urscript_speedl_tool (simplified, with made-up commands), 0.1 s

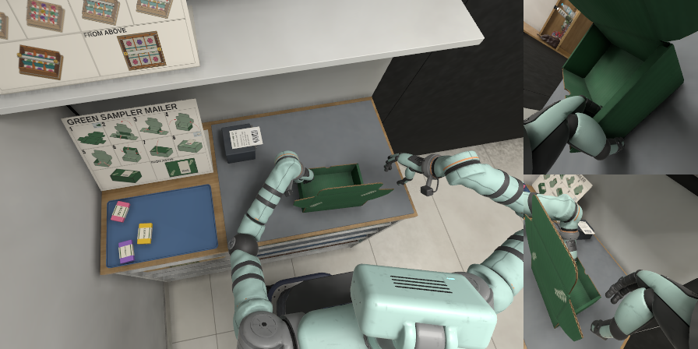R 392 822 335, -11 99 -13, -49 6 87, 39, tips 13 14 104, 18 65 105, 4 65 105. L 140 1037 395, -20 98 6, -96 -18 -22, 11, tips 12 -27 103, 17 -49 103, 3 -52 104. Base. Camera 1060, 0 93 38, 100 0 0

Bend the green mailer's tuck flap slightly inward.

right: speedl(in_tool([0.038, -0.091, -0.010, -0.07, 0.26, 1.23]), a=5)
right: rq_move(133)
right: set_thumb([0.000, 0.000, 0.000])
right: set_index([0.000, 0.000, 0.000])
right: set_middle([0.000, 0.000, 0.000])
left: speedl(in_tool([0.000, 0.000, 0.000, 0.00, 0.00, 0.00]), a=5)
left: rq_move(229)
left: set_thumb([0.000, 0.000, 0.000])
left: set_index([0.000, 0.000, 0.000])
left: set_middle([0.000, 0.000, 0.000])
set_base([0.000, 0.000, 0.00])
